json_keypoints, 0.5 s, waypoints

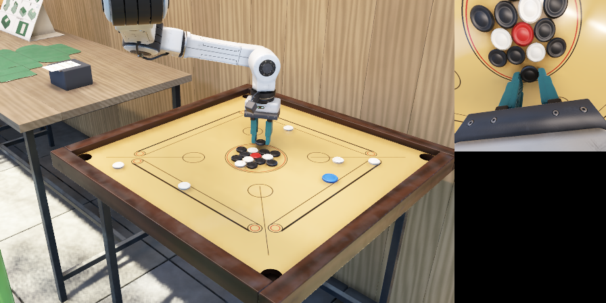R 769 78 28, 0 0 -100, -54 84 0, 30. Base. Camera -151 -767 626, 60 65 -46, 73 -68 0
{"arm": {"points": [768.9, 78.2, 148.1, 782.2, 57.3, 28.0, 755.1, 99.5, 28.1]}, "base": [0.0, 0.0, 0.000]}

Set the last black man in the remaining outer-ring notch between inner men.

{"arm": {"points": [765.9, 76.3, 135.7, 782.3, 50.7, 15.6, 749.3, 102.3, 15.7]}}
